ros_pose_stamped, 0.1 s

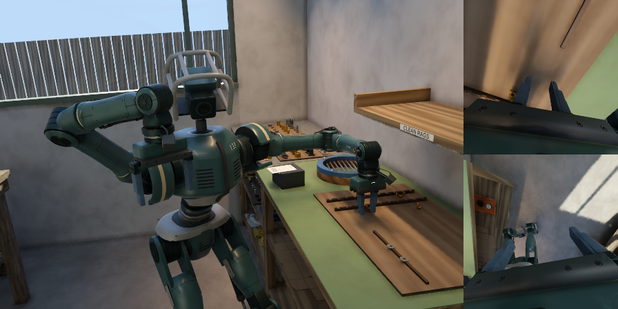R 383 -323 315, 0 0 -100, 0 -100 0, 110. L 432 381 54, 1 0 -100, -31 -95 0, 36. Base. Camera 1108 -655 623, -78 56 -28, 60 80 -7
right_pose: {position: {x: 0.3833, y: -0.3228, z: 0.3148}, orientation: {x: 1.000, y: 0.000, z: 0.000, w: 0.000}}
right_gripper: {position: 0.1100}
left_pose: {position: {x: 0.4315, y: 0.3812, z: 0.0539}, orientation: {x: -0.987, y: 0.159, z: -0.003, w: 0.000}}
left_gripper: {position: 0.0356}
base: {forward: 0.0000, left: 0.0000, turn_left: 0.000}

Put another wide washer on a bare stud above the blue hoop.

right_pose: {position: {x: 0.3832, y: -0.3227, z: 0.3149}, orientation: {x: 1.000, y: 0.000, z: 0.000, w: 0.000}}
left_pose: {position: {x: 0.4390, y: 0.3762, z: 0.0539}, orientation: {x: -0.985, y: 0.172, z: -0.003, w: 0.000}}
base: {forward: 0.0002, left: -0.0001, turn_left: 0.000}
